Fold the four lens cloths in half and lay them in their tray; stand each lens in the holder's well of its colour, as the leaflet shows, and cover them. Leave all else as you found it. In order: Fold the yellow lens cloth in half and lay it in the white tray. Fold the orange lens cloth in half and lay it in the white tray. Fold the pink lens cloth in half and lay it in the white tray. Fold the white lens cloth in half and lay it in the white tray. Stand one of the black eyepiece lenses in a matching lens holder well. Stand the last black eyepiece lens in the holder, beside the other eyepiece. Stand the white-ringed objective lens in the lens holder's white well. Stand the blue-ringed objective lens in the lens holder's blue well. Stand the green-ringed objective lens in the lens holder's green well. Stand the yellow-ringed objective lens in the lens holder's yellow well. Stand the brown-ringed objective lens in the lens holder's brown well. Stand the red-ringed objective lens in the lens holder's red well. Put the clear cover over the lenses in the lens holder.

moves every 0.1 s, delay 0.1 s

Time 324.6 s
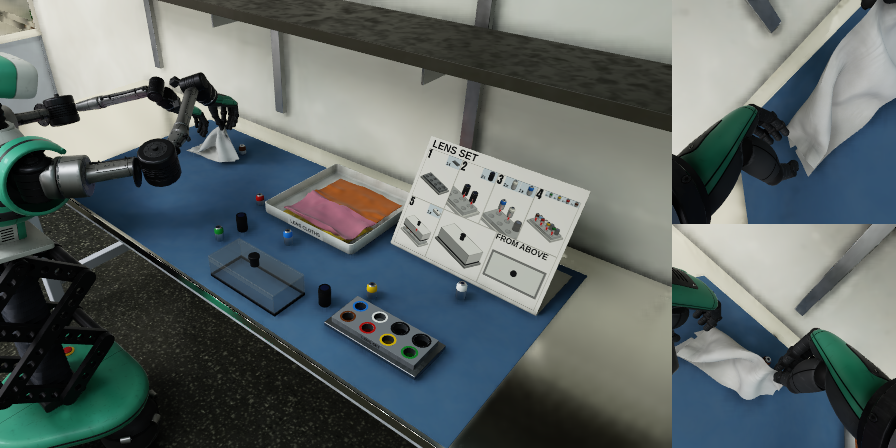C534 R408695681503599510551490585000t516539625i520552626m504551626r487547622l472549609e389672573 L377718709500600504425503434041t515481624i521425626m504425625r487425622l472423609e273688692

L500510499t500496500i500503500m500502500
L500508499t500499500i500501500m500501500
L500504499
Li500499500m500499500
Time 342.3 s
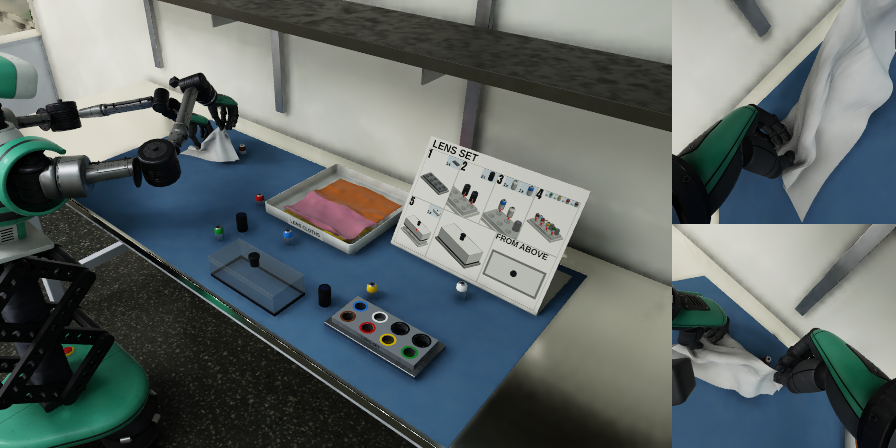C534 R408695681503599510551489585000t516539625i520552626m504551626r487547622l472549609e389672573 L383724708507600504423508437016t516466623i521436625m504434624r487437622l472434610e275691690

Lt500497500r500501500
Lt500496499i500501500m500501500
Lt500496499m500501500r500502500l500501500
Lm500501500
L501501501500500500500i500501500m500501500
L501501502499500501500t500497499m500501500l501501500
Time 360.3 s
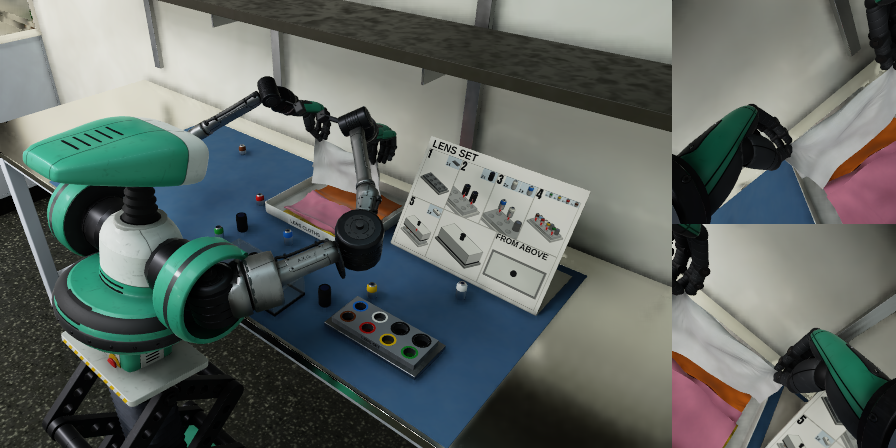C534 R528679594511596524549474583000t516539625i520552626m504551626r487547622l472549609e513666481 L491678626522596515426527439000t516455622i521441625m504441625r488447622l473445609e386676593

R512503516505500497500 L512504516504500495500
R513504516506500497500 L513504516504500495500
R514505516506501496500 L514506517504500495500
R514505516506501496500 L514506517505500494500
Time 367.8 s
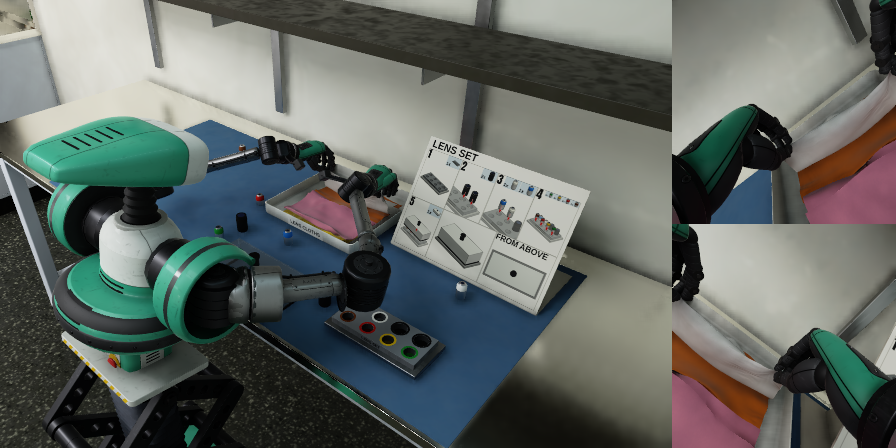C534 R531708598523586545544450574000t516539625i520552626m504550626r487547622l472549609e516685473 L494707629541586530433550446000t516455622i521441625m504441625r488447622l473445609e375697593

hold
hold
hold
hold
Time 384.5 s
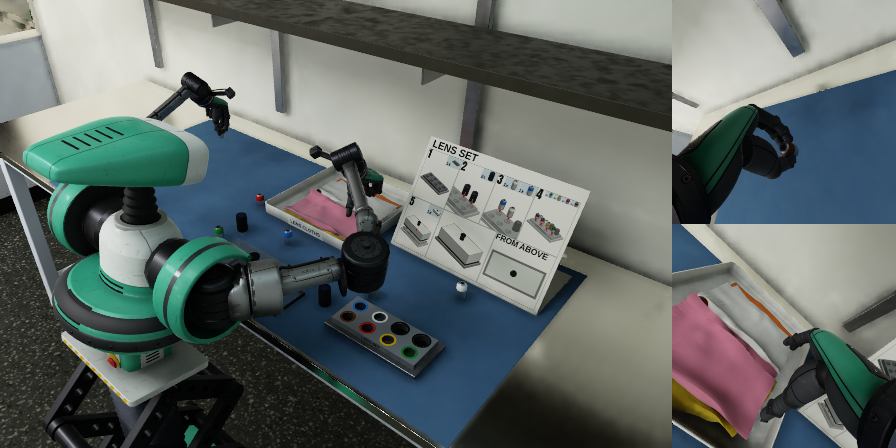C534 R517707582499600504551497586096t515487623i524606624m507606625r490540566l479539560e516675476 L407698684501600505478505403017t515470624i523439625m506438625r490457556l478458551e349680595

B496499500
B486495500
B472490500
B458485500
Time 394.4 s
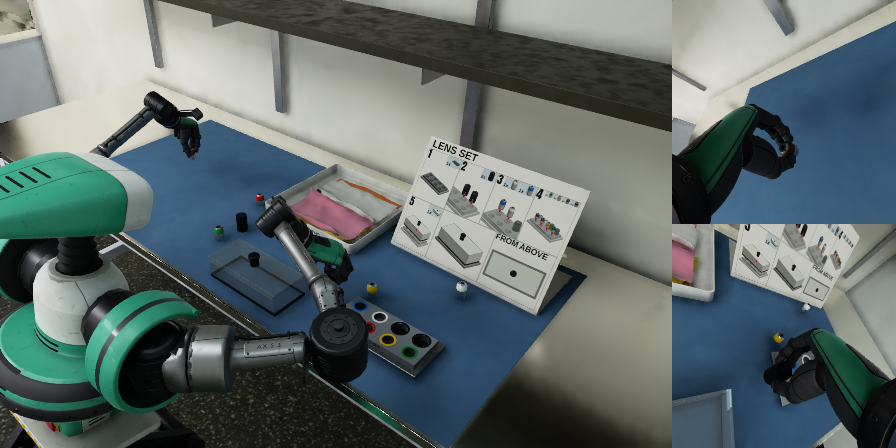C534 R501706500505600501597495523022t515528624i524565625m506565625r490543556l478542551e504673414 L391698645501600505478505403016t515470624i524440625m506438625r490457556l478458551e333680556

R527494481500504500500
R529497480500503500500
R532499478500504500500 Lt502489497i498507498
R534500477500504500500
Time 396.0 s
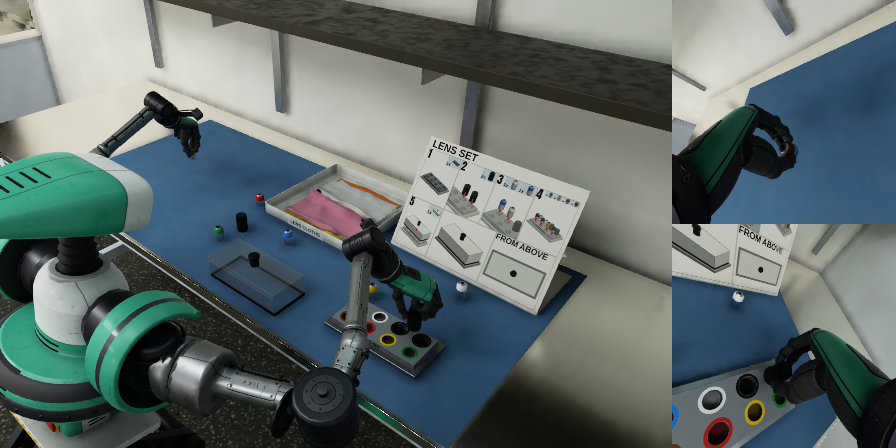C534 R544706471504600500600496508022t515528624i524565625m506565625r490543556l478542551e499674386 L391698645501600505478505403016t515470624i523440625m506438625r490457556l478458551e333680556

R507505494
R506504495
R504503496
R502502498
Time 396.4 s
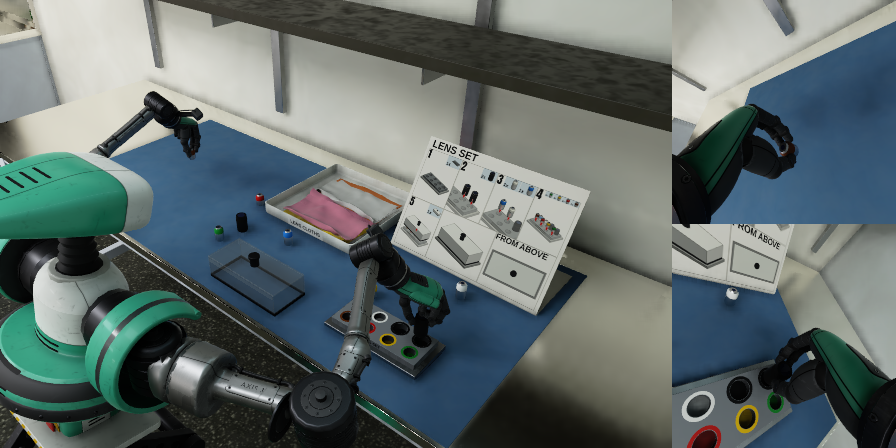C534 R547708469504600500600496508022t515528624i524565625m506565625r490543556l478542551e499675384 L391698645501600505478505403016t515470624i523440625m506438625r490457556l478458551e333680556

R501501499
hold
hold
hold
R499502499i498493498m501495499
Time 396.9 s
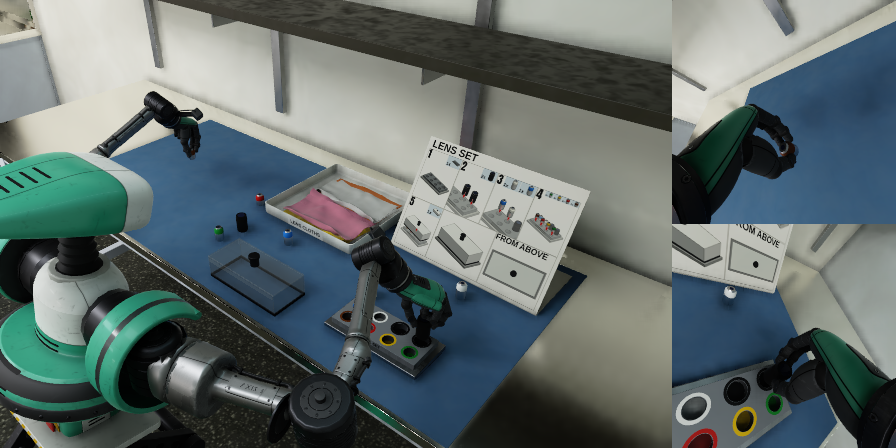C534 R547709468504600500600496508022t515528624i524565625m506565625r490543556l478542551e499675384 L391698645501600505478505403016t515470624i523440625m506438625r490457556l478458551e333680556

R499504499 Lt500489497m501504499
R499506500
R500505500
R500506500
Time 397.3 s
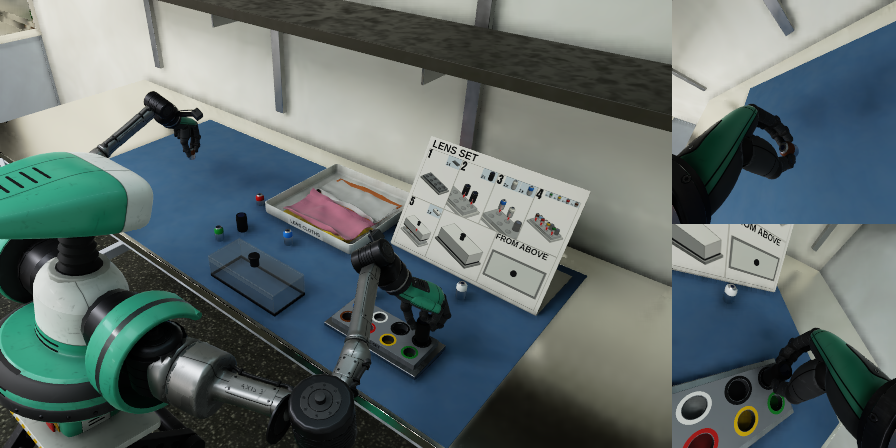C534 R547711468504600500600496508022t515528624i523565625m507565626r490543556l478542551e498675384 L391698645501600505478505403016t514470624i523440625m507437626r490457556l478458551e333680556

R500505499
R499505500
R499505500
R500506500
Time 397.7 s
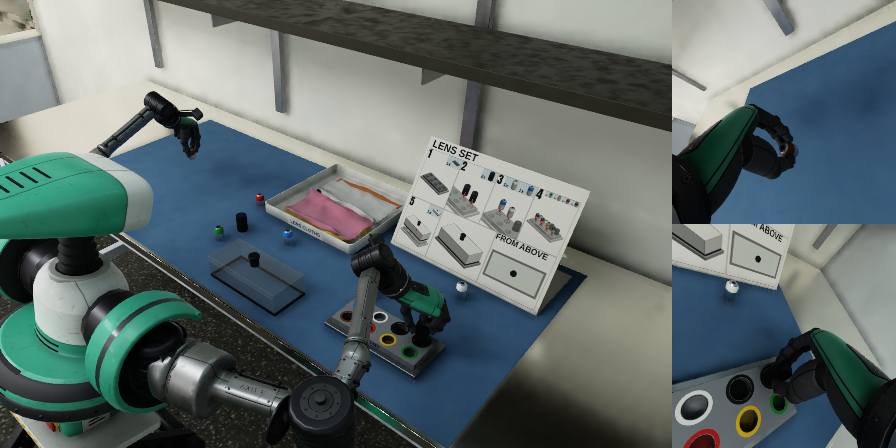C534 R547713468504600500600496508022t515528624i523565625m507565625r490543556l478542551e498676384 L391698645501600505478505403016t514470624i523440625m507437626r490457556l478458551e333680556

R500506499
R500505499
R500504500 Lt503489497m500505498
R500503500
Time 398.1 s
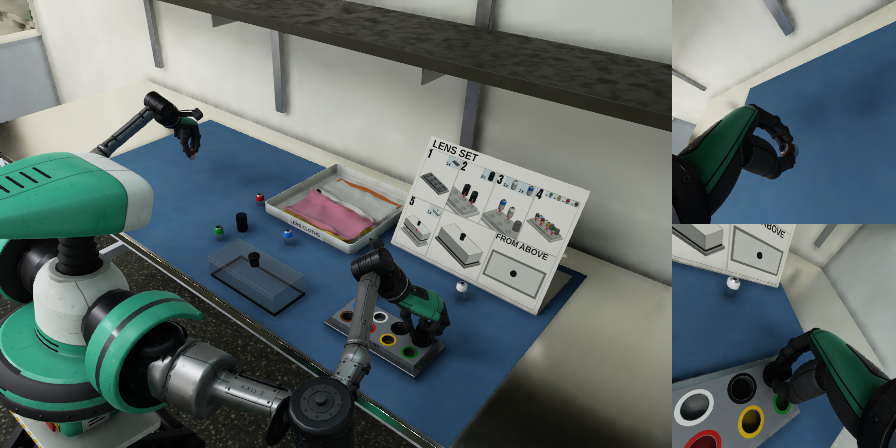C534 R547716468504600500600496508022t515528624i523565625m507565625r490543556l478542551e498676383 L391698645501600505478505403016t514470624i523440625m507437626r490457556l478458551e333680556

R500503500
R500503499
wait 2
R500502500t501506499i500497499m500498499
R500500500t500499500i500500501m500499500
Ri500501500m500501500
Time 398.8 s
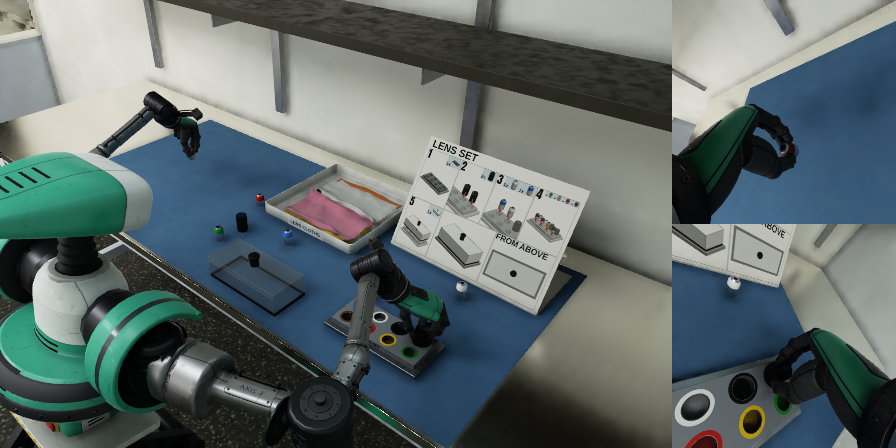C534 R547716468505600500600495508023t515527624i524565626m507565625r490543556l478542551e498676383 L391698645501600505478505403017t515470624i523440625m507437626r490457556l478458551e333680556

Rt500499500i500502500m500502500
Rt500498500i500502499m500503500
Rt500497500i500503500m500503500
Rt500495500i500505500m500505500r500500503l500499503
Rt500497500i500505500r500499504
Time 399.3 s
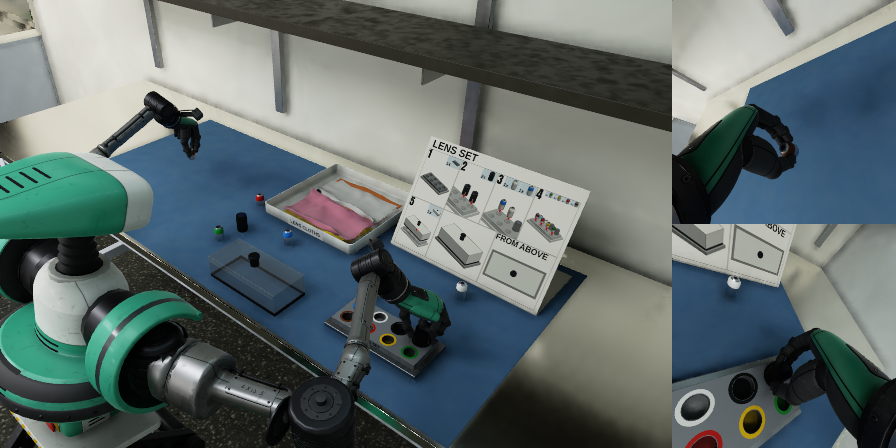C534 R547716468504600500600496508030t515524624i524568625m507569625r490543556l478542551e498676383 L391698645501600505478505403017t515470624i523440625m507437626r490457556l478458551e333680556

Rr500498507l501498506
hold
Rr500500503l500500503
Rr500500502l500500502
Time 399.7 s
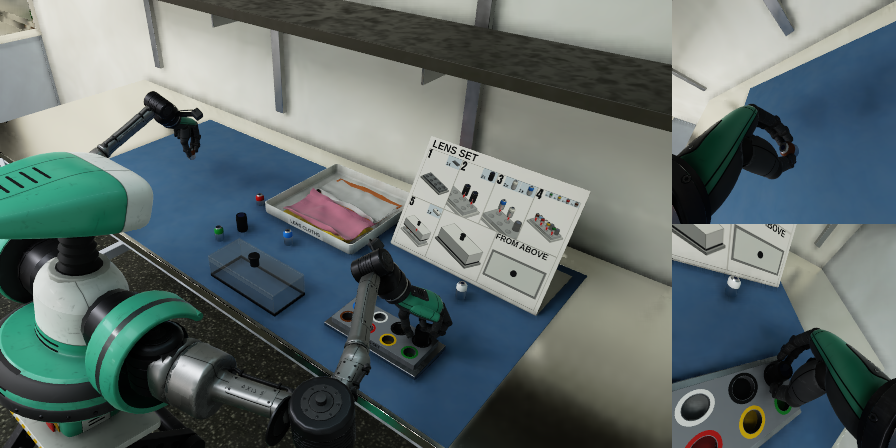C534 R547716468504600500600496508036t515521624i524572625m507572625r490541563l478540557e498676383 L391698645501600505478505403017t515470624i523440625m507437626r490457556l478458551e333680556

Rr500500502l500500502
hold
Rr500500502
Rr500499501
hold
R500499499
R500498499
R500496499
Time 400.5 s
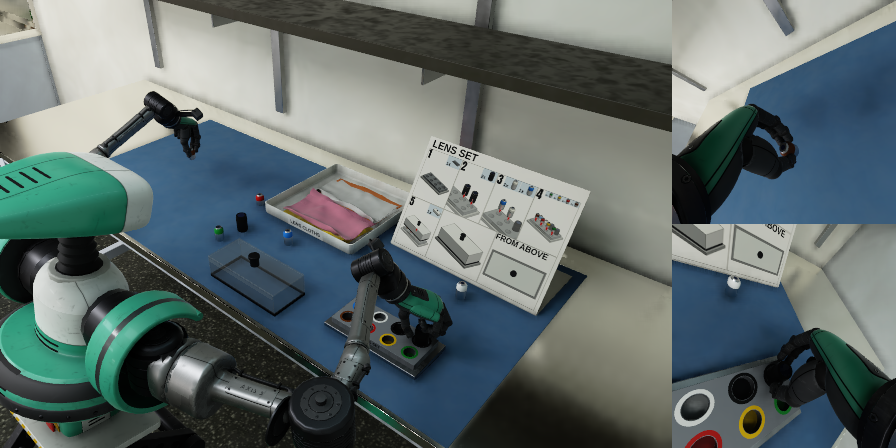C534 R547716468504600500600496508036t515521624i524572625m507572625r490540566l479540559e498676383 L391698645501600505478505403017t515470624i523440625m507437626r490457556l478458551e333680556

R499495500
R500495500
R500495500
R500495500
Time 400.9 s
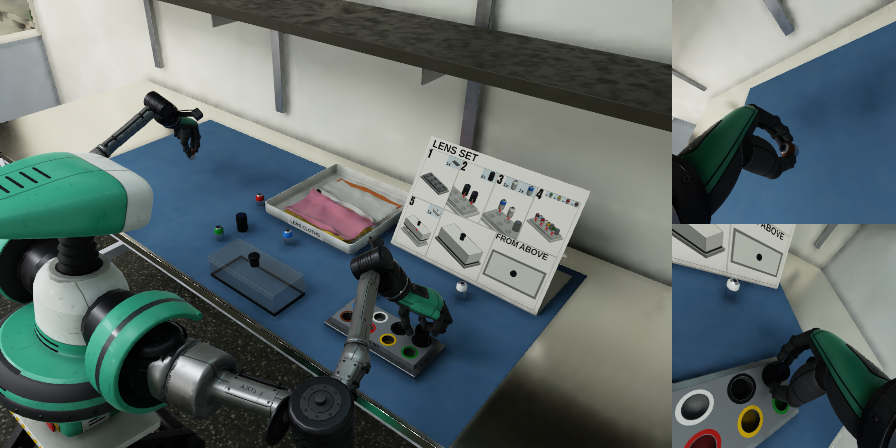C534 R547714468504600500600496508036t515521624i524572625m507572625r490540566l479540559e498676383 L391698645501600505478505403017t515470624i523440625m507437626r490457556l478458551e333680556

R499494500
R499494500
R500494500
R500494500
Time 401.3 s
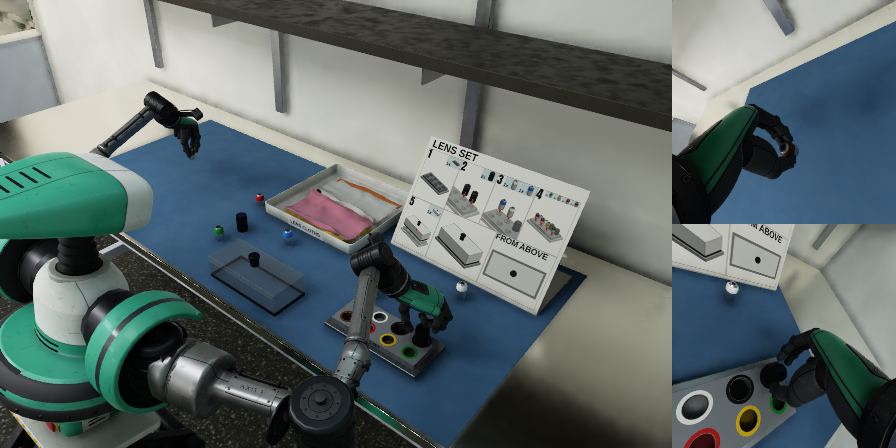C534 R547712468504600500600496508036t515521624i524572625m507572625r490540566l479540559e498676384 L391698645501600505478505403017t515470624i523440625m507437626r490457556l478458551e333680556

R500494500
R499494500m499501500
R499493500
R498493502t500499500i500501500
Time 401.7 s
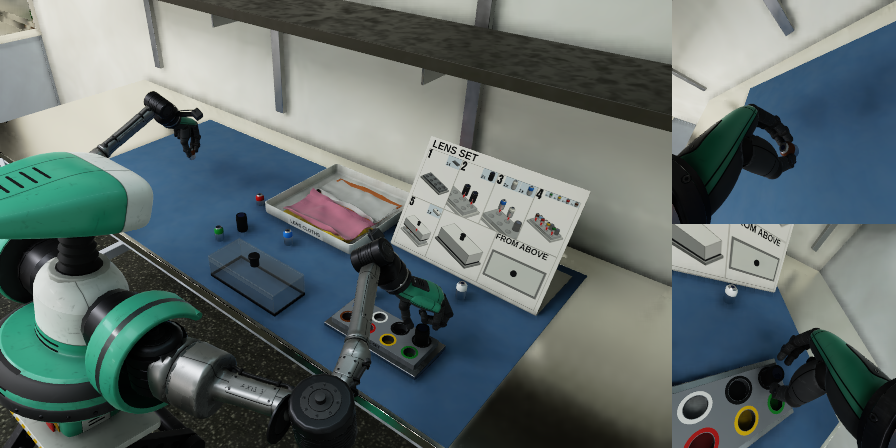C534 R546709468504600500600496508036t515521624i524572625m506573625r490540566l479540559e499675384 L391698645501600505478505403017t515470624i523440625m507437626r490457556l478458551e333680556

R497492504e501495502
R494492508500498500500m500501500
R491492511500497500500
R487494514500496500500t500499500i500501500
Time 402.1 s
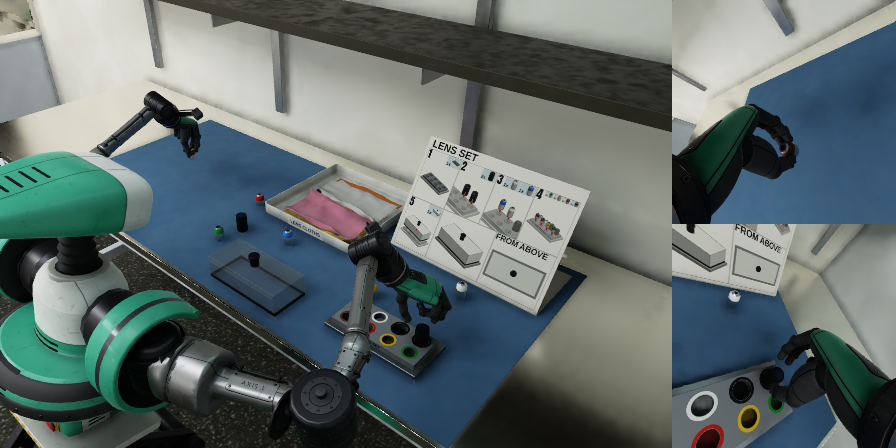C534 R544706472504600500599496510038t515520624i524573625m506574625r490540566l479540559e499674386 L391698645501600505478505403017t515470624i523440625m507437626r490457556l478458551e333680556

R485493517500496500500
R484493520500495500500
R483494521500494500500 Li499506498m499506498
R482496520500494500500t500499500m500501500
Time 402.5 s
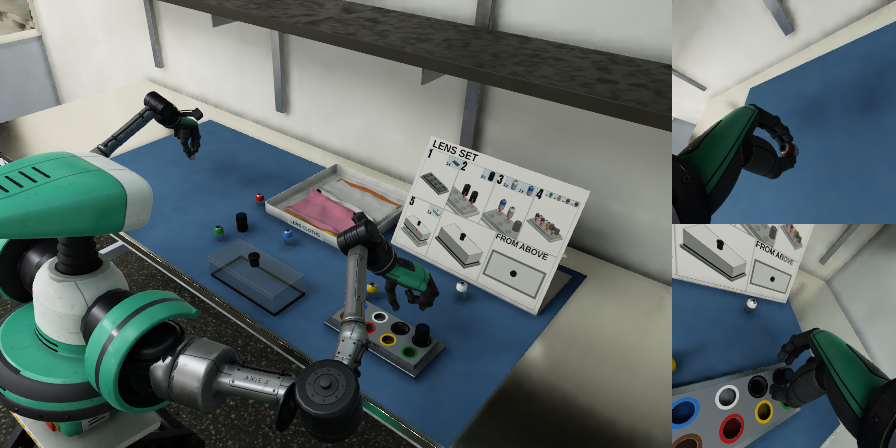C534 R537704480505600501598495518039t515520624i524574625m506574625r490540566l479540559e501673391 L391698645501600505478505403016t515470624i523440625m506438626r490457556l478458551e333680556

R481498520500494500500
R480499521500494500500
R478499523500494500500
R476499525500493500500
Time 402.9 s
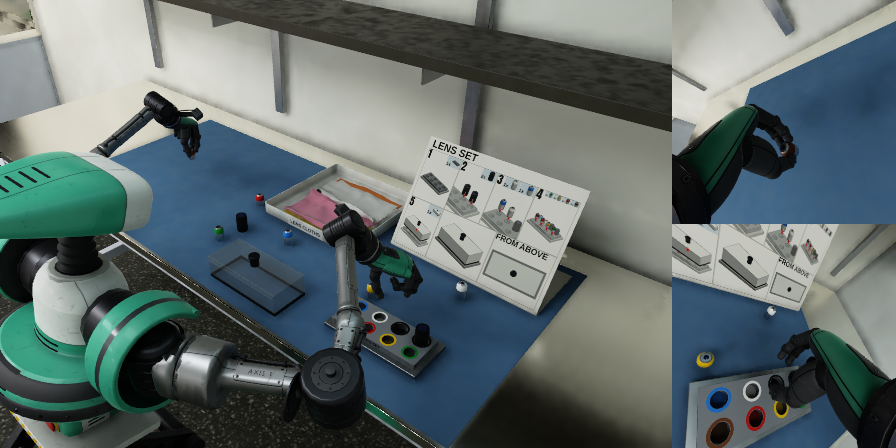C534 R529703489505600501597495526040t515519624i524574625m506575625r490540566l479540559e502673397 L391698645501600505478505403016t516470624i523440625m506438626r490457556l478458551e333680556

R474499526500492500500
R471500528500491500500t500499500i500501500e503495522
R469500529501491500500
R468499531501491500500
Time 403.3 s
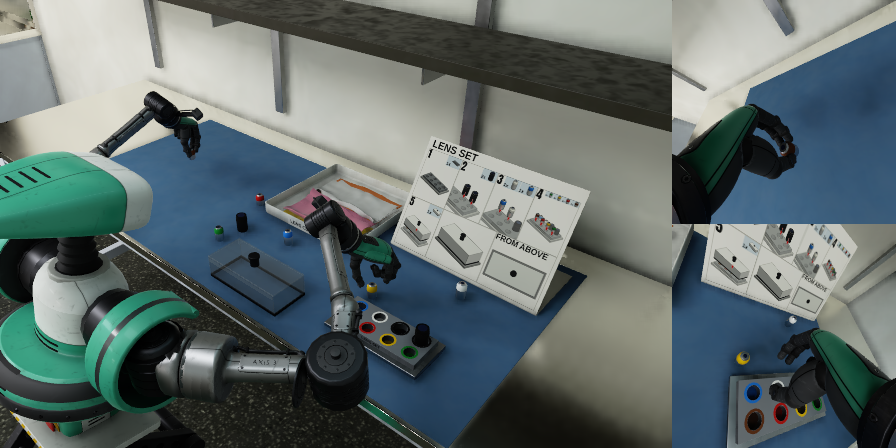C534 R519703499505600501593495536041t515519624i524575625m506575625r490540566l479540559e504672405 L391699645501600505478505403016t516470624i523440625m506438626r490457556l478458551e333680556

R466499533500490501500
R465499534500490501500m500501500 Lt500489497m500505498
R464499534500490500500
R464499535500489500500
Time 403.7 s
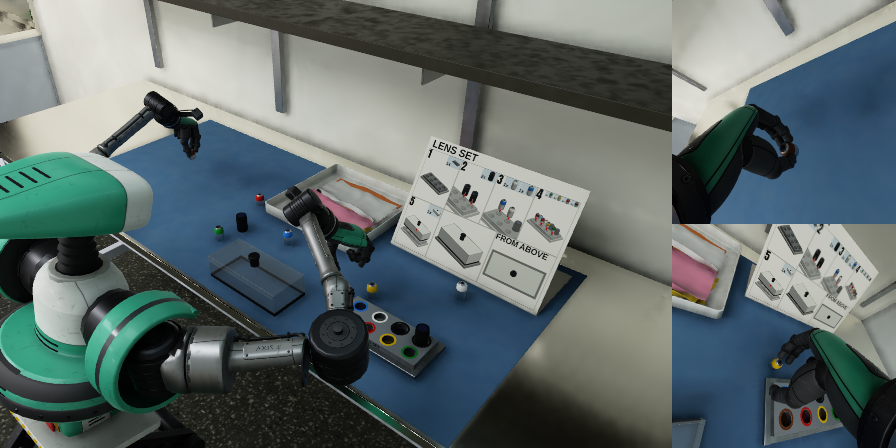C534 R505703513504600502588496548042t515518624i524575625m506575625r490540566l479540559e504671418 L391698645501600505478505403016t515470624i523440625m506438626r490457556l478458551e333680556

R463499535500489500500
R463499535501489500500t500499500i500501500
R462499535501489500500
R463500535501489500500
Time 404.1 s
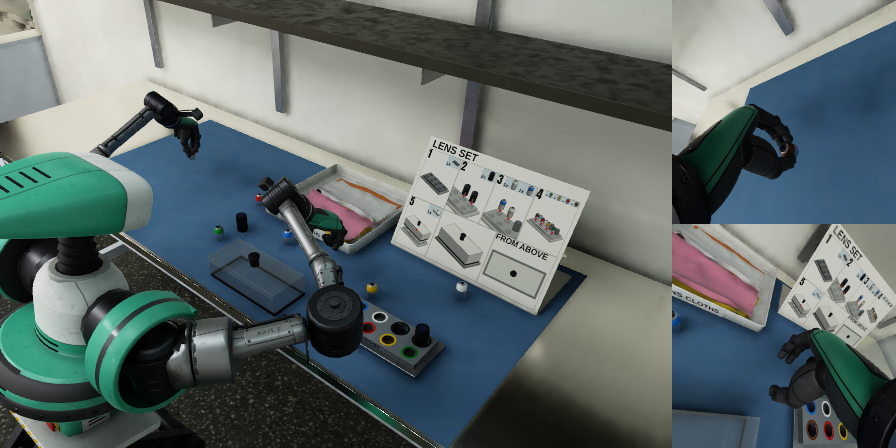C534 R490703527504600502579496561043t515518624i524576625m506576626r490540566l479540559e501671432 L391698645501600505478505403016t515470624i523440625m506438626r490457556l478458551e333680556

R463500535500489500500
R464499534500489500500m500501500
R465499533501490500500
R466499531501490500500
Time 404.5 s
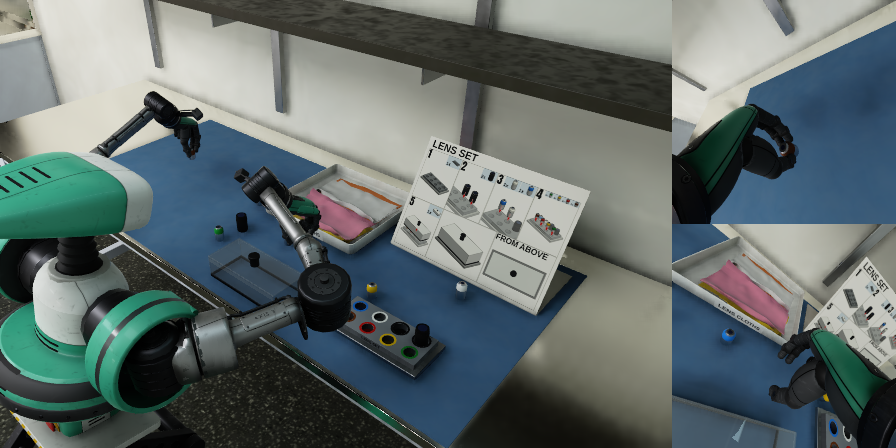C534 R476703541503600503569496572043t515518624i524576625m506576626r490540566l479540559e496670446 L391698645501600505478505403016t515470624i523440625m506438626r490457556l478458551e333680556

R468499530501490500500
R469499529501491500500
R471500528501492500500
R473500525500492500500
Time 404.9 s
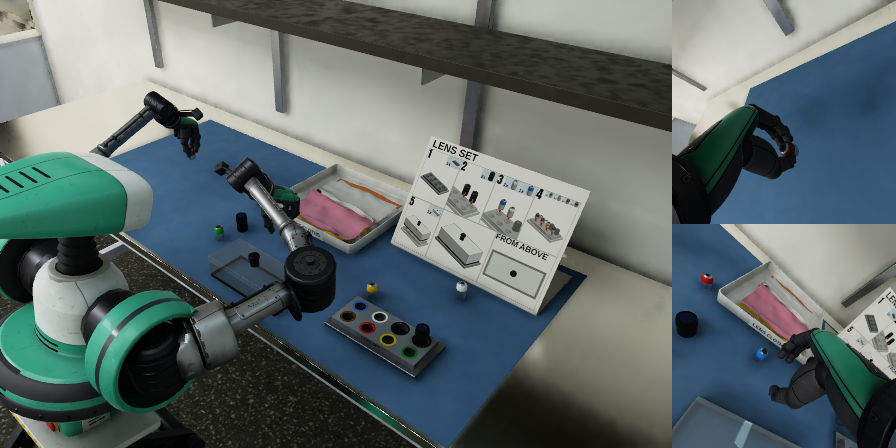C534 R462703554503600503558496581044t515518624i524576625m506577626r490540566l479540559e488669457 L391698645501600505478505403016t515470624i523440625m506438626r490457556l478458551e333680556

R475499523500492500500
R478499521501493500500
R480499520501494500500
R483500517501494500500t500499500i500501500
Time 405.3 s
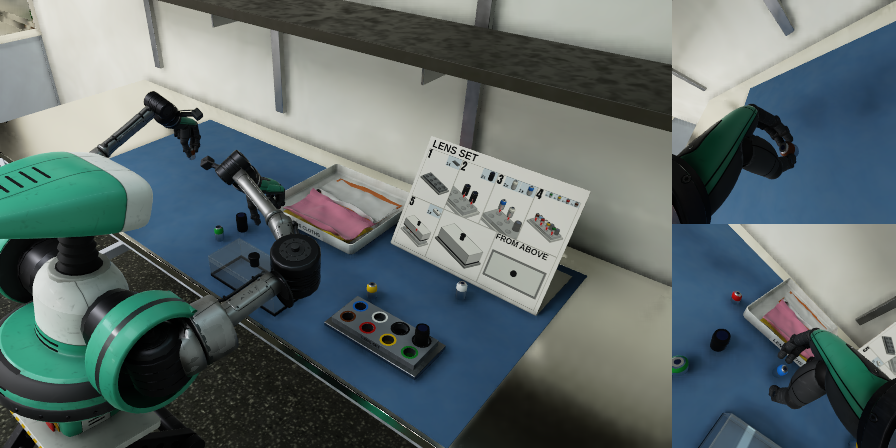C534 R454703562503600503551496586044t515518624i524576625m506577626r490540566l479540559e481668465 L391698645501600505478505403016t515470624i523440625m506438626r490457556l478458551e333680556

R484500516501495500500
R486501514501495500500
R486501513500496500500
R487502512500496500500
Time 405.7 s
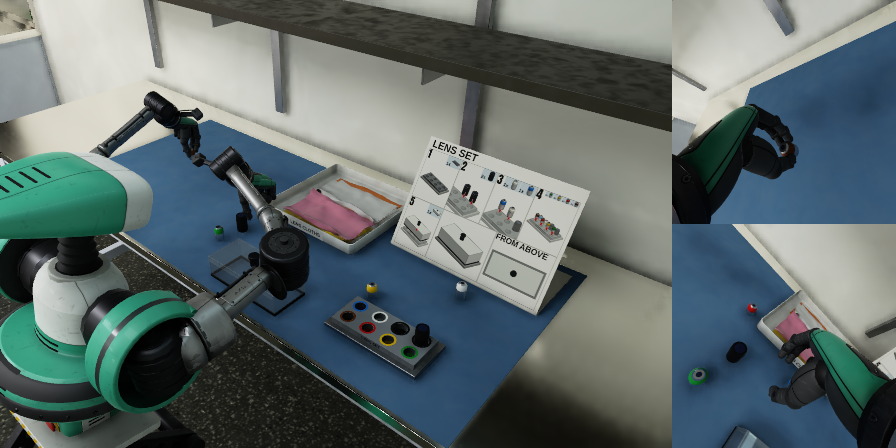C534 R447703569502600503544496590045t515517624i524577625m506577626r490540566l479540559e476668469 L391698645501600505478505403016t515470624i523440625m506438626r490457556l478458551e333680556

R488502512501496500500
R489503511501496500500
R490503510500497500500
R491504509500497500500
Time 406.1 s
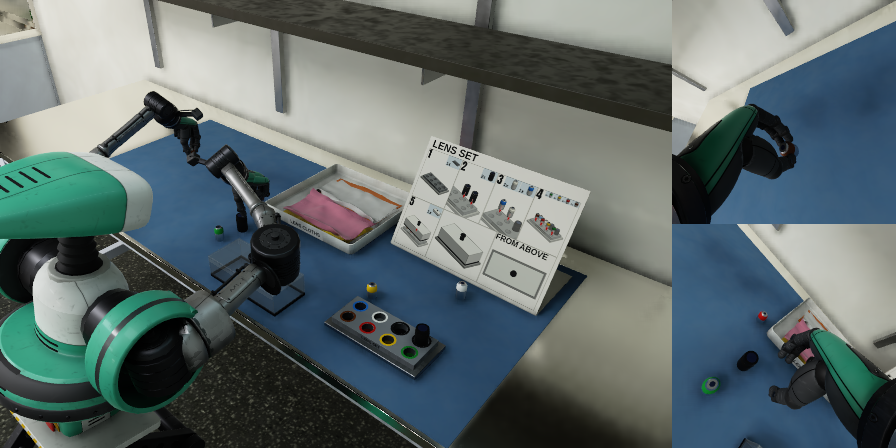C534 R443704573502600504540496591045t515517624i524577625m506577626r490540566l479540559e472669473 L391698645501600505478505403016t515470624i523440625m506438626r490457556l478458551e333680556

R491504508501497500500
R492504507501497500500e494498504
R493504507500498500500e493495503
R494503507500498500500e493496503
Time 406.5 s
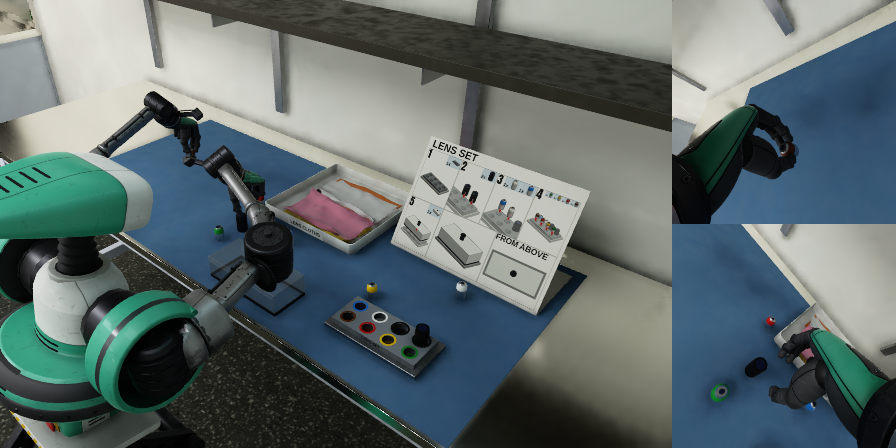C534 R440706576502600504537496593045t515517624i524577625m506577626r490540566l479540559e468668475 L391699645501600505478505403016t515470624i523440625m506438626r490457556l478458551e333680556

R493503506e493499504
R495503505500498500500
R495503504
R496502504501498500500
